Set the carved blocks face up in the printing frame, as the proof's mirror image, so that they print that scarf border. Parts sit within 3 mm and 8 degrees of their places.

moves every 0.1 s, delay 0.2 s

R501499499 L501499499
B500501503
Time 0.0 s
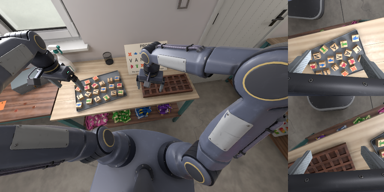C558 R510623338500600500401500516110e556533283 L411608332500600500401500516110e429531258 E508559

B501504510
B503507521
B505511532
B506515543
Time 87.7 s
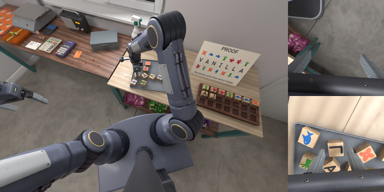C564 R489666376500600500484500599049e518552328 L381606293500600500403500477110e427529231 E486566

R503499499
hold
hold
hold
R501510500500501500500
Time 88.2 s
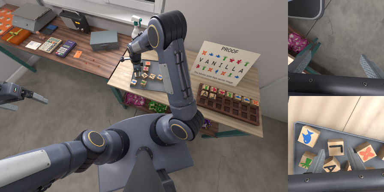C564 R490666376500600500484500599049e518552328 L381606293500600500403500477110e427529231 E486566

R501519500
R501518500500501501500
R500510500500501501482
hold
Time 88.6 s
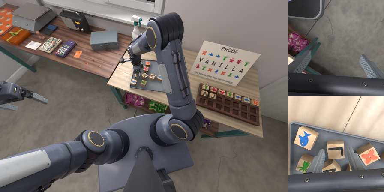C564 R490671376500600500485500599049e517555330 L381606293500600500403500477110e427529231 E486566

R500500499500500500500
hold
hold
hold
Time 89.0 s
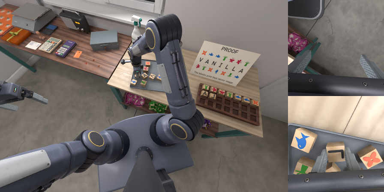C564 R490672376500600500486500599036e516555331 L381606293500600500403500477110e427529231 E486566

R501498500500500500493
R501489500
R501479499
R502471498e511485491
R506471497500499500504
R516476495500493500500
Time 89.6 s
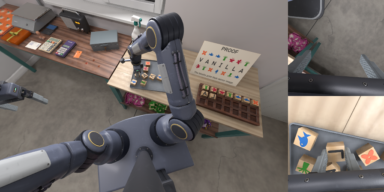C564 R490668376500600500486500599036e517553329 L381606293500600500403500477110e427529231 E486566

R527485490500486500500
R541492485500477500500
R552497481500471500500
R560499479500469500500
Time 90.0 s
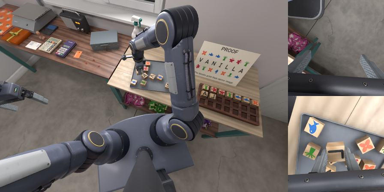C564 R497659373500600500473500596036e529545324 L381607293500600500403500477110e427529231 E486566

R564500477500468500500
R564499477500468500500
R564500477500468499500
R564499477500468499500
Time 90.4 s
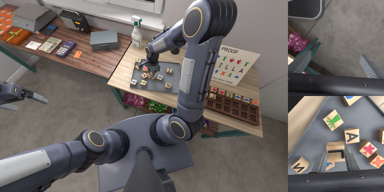C564 R518659365500600500438499579036e543540320 L381607293500600500403500477110e427529231 E486566

R564500476499468499500
R564499476499468500500
R564500477500468500500
R566499477500467500500
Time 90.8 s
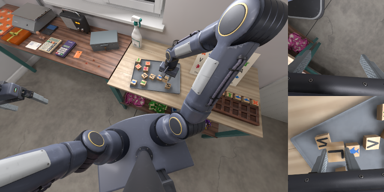C564 R546659354500600500408500539036e564537309 L381607293500600500403500477110e426529232 E486566

R564500477500467499500
R563499477500468499500
R563499477500468499500
R565499477500467499500
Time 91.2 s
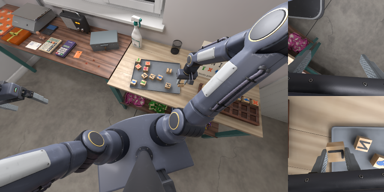C564 R572659345500600500400500495036e575536299 L381607293500600500403500477110e426529232 E486566

R564500477500467500500
R563500476500468500500
R564500476500467499500
R564500477500467499500
